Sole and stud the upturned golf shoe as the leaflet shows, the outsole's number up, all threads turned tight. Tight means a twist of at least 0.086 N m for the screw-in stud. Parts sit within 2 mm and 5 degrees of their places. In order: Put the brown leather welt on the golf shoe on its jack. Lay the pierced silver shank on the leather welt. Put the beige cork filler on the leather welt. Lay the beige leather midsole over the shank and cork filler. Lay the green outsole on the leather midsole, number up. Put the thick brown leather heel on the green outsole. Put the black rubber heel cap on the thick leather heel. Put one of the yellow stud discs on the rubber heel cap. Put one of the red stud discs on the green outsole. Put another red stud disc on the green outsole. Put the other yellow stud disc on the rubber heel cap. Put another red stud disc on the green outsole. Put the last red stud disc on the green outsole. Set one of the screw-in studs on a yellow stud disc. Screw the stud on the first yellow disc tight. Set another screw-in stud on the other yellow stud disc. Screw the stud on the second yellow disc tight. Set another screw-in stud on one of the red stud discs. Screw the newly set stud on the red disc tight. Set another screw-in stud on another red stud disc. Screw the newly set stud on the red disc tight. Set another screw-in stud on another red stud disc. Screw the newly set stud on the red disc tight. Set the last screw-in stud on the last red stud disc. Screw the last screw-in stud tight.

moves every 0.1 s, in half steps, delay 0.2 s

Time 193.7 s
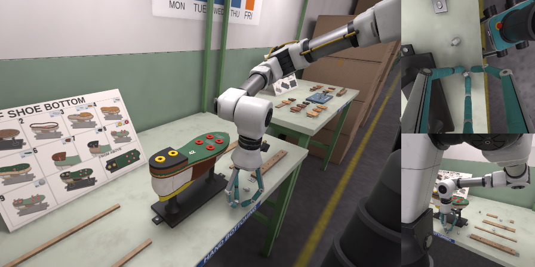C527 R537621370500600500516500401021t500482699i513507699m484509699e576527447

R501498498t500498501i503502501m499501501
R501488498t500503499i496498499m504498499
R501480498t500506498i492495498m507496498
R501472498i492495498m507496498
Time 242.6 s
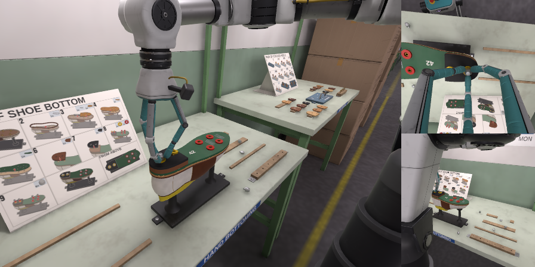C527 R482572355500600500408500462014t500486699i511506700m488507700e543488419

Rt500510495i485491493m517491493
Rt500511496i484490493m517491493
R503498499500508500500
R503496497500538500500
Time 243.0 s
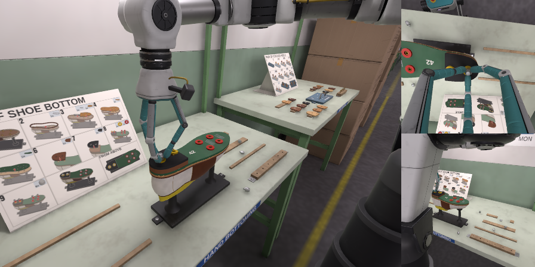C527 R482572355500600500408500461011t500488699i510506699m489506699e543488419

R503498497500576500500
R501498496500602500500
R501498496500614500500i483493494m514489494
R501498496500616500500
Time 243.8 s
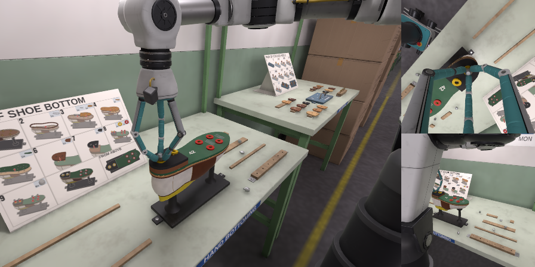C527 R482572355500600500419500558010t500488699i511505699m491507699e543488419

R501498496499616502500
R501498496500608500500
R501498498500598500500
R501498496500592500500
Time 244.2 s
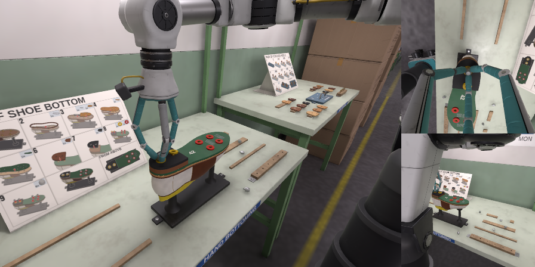C527 R482572355500600500473500596010t500488699i511505699m491507699e543489419

R501496496500588500500e497494497
R501496498500588500500i481496494m511488495
R501496498500588500500
R501498498500588500500t500511496i479496493m512486494
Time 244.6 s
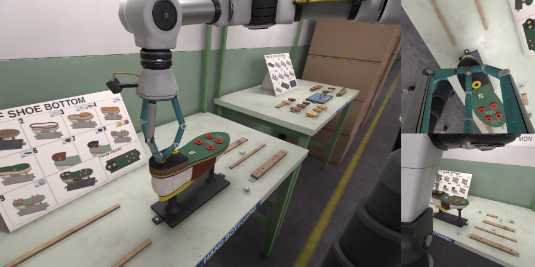C527 R482572355500600500520500598010t500488699i511505699m491507699e543488419

R503498497500588500500t500510496i481497493m511487494
R503498497500588500500
R503498497500584500500t500512496i479496492m513485493
R501496496500560500500t501513495i477495491m515484492
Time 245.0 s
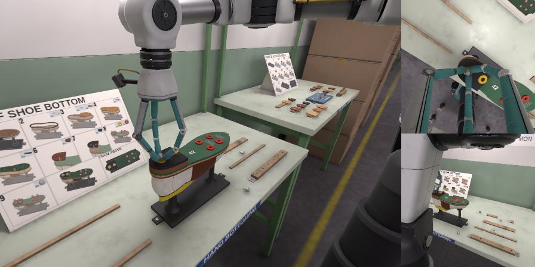C527 R482572355500600500566500575010t500488699i511505699m491507699e543488419

Rt501515494i474494490m517483491
Ri474495490
R501498496500504500500m516482491
Ri474495490
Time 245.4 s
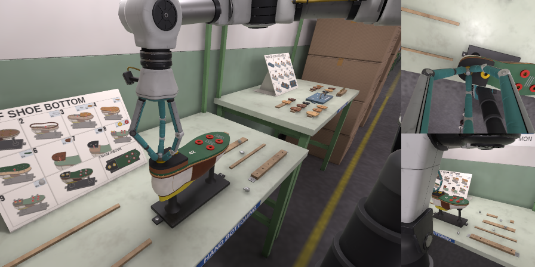C527 R482572355500600500586500551010t500489698i511504699m491507699e543488419

hold
R503496497500504500500
R503496497500524500500
R503496499500548500500
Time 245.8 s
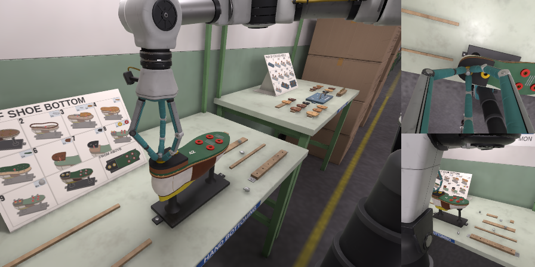C527 R482572355500600500587500550010t500489698i510504699m491507699e543488419

R501496496500568500500t501515495i474497490m516481491
R501496496500572500500
R501496496500552500500
hold
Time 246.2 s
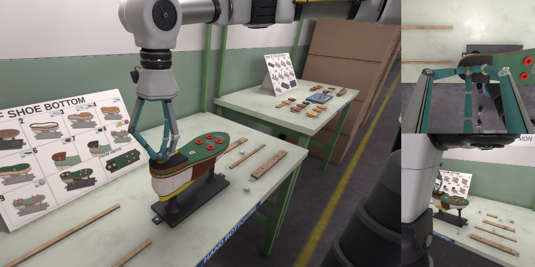C527 R482572355500600500597500524010t500488698i510505699m491506699e543488419

hold
hold
hold
hold
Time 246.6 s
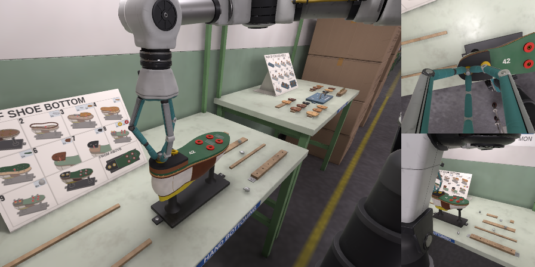C527 R482572355500600500600500508010t500488698i510505699m491506699e543488419

hold
R503496497t501515495i473497490m515480491
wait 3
R501496496500526500500
R501496496500552500500
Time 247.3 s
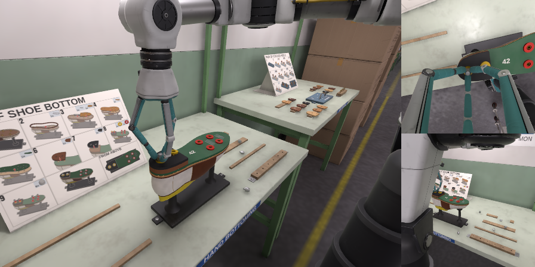C527 R482572355500600500600500508010t500488699i509505699m490505699e543488419

R501496496500570500500
R501496496500572500500
R501496496502552501500t501515494i476495490m517482491
hold
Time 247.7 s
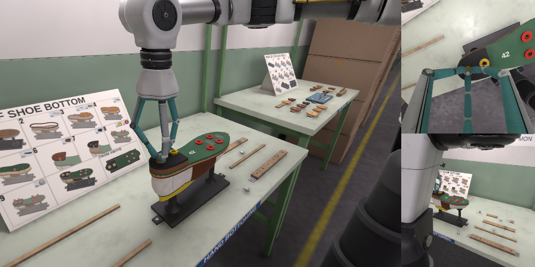C527 R482572355500600500598500480010t500488699i509506699m490505699e543488419

hold
R501496496500502500500
hold
R501496496500506500500
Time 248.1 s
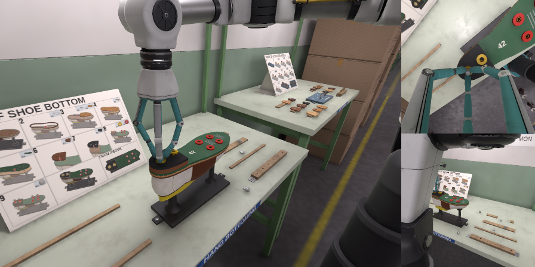C527 R482572355500600500593500463010t500488698i509506699m490505699e543488419

R501496496500526500500
R501496496500550500500
R501496496500568500500
R501496496500570500500
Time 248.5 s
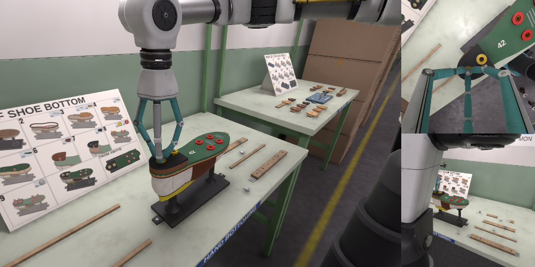C527 R482572355500600500592500460010t500488698i509506699m490505699e543488419

R501496496500552500500
hold
hold
hold
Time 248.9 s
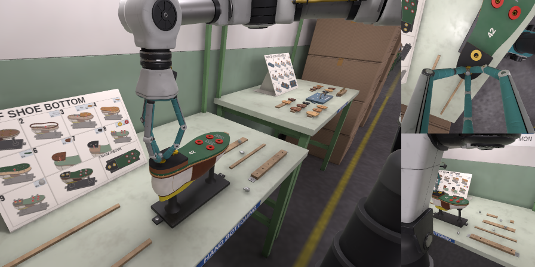C527 R482572355500600500569500428010t500488698i509506699m490505699e543488419

hold
R501496496502528501500
R501496496502554501500t501515495i476494491
R501496496502574501500
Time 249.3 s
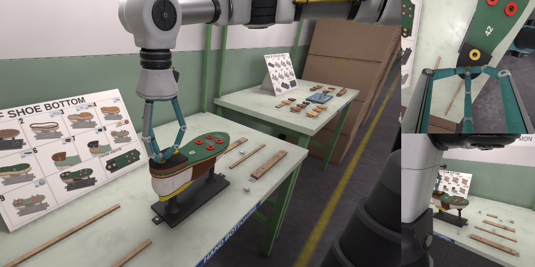C527 R482572355500600500568500426010t500488698i509506699m490505699e543488419

R503496499500580500500
R503496499500580500500
R503496499500582500500t501515494i474497490m515480491
R501496498500582500500
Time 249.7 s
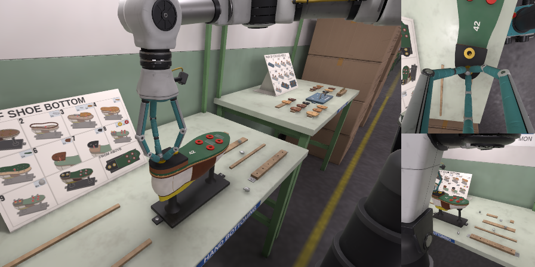C527 R482572355500600500538500408010t500488699i510504699m491506699e543488419

R499496497500578500500t501515494i475500491m514477490
R501496498500554500500t501515495m513475490
hold
R498496499502510501500
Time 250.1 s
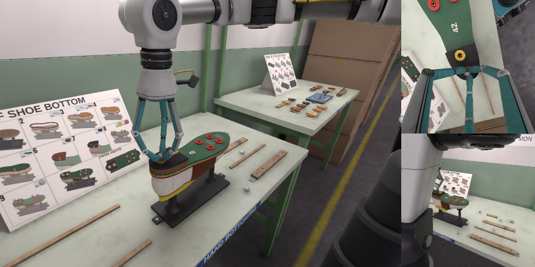C527 R482572355500600500492500400009t500488698i508503699m492509700e543488419

Rt501515495i477501492m513474490
hold
hold
R497496501499524502500i477502492
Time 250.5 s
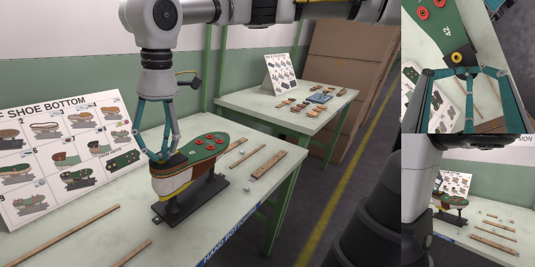C527 R482572354500600500479500402008t500488698i508502699m492509700e543488419

R497496501499546502500
R497496501499564502500
R498496499500566500500
R498496499502548501500
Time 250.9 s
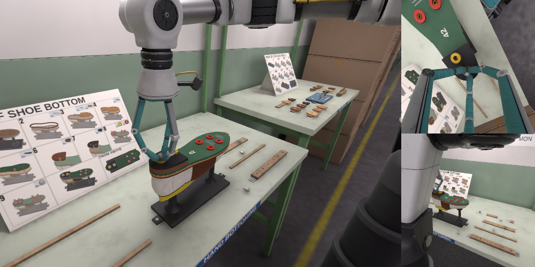C527 R482572354500600500465500407009t500488698i508502699m492509700e543488419

R496496501502526501500
R497496503502510501500
Rt501515494i481500492
hold
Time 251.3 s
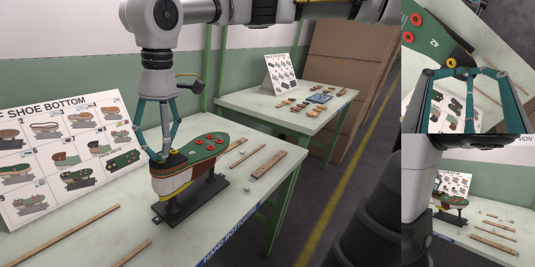C527 R482572354500600500442500418007t500488698i505505699m492510700e543488419

Rt501512496i487498495m513486493
Rt500504499i495500499m503493498
Rt500499500i500500501m499500500
Rt500498500i500501500m498499500
Rt500498500i500501499m497500500
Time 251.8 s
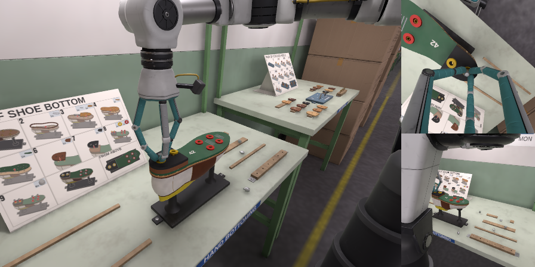C527 R482572354500600500441500419009t500488698i507505699m493511700e543488419

Rt500498500i500501499m497500500
Rt500495500i503503499m494501500
Rt500496501i506504500m494499500
Rt500498501i507504500m495498500
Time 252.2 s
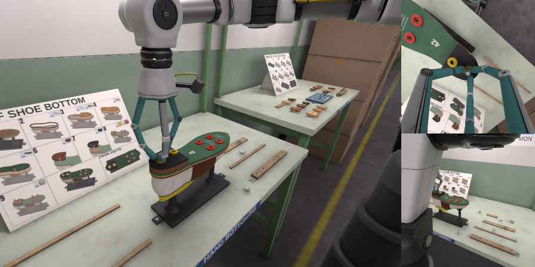C527 R482572355500600500441500419017t500484699i511507699m489512700e543488419

Ri504502501
Ri501500500
Ri499499500m500499500
hold
Rt500499500
hold
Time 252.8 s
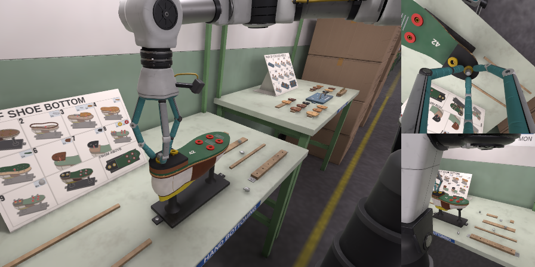C527 R482572355500600500441500419024t500481700i516510699m484509700e543488419

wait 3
R501500498
hold
hold
R501500498500454500500
R501498496500408500500
R501498496500372500500
R501498496500362500500
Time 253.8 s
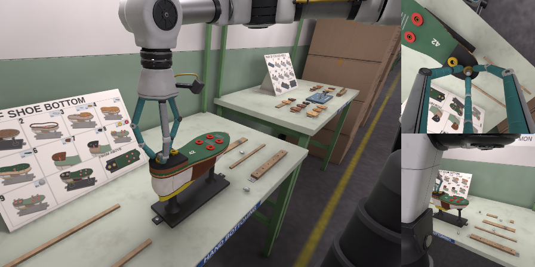C527 R482572355500600500445500416024t500481700i516510699m484509700e543488419

R501498498500358500500
R501498498500358500500
R501498498500358500500
R501498496502358501500
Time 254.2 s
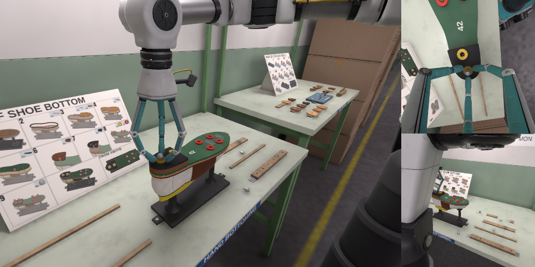C527 R482572355500600500520500402024t500481700i516510699m484509700e543488419

R501498496502358501500
R501498496502358501500
R501498498500360500500
R501498498500360500500
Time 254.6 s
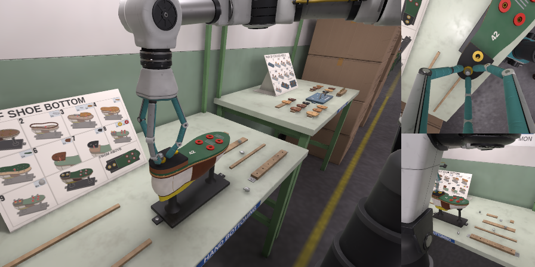C527 R482572355500600500591500458024t500481700i516510699m484509700e543488419

R501498498500360500500
R501498496500358500500
R501498496500358500500
R501498496500366500500
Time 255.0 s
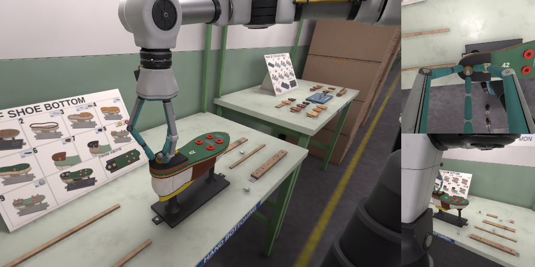C527 R482572355500600500592500539024t500481700i516510699m484509700e543488419

R501498498500404500500
hold
hold
hold
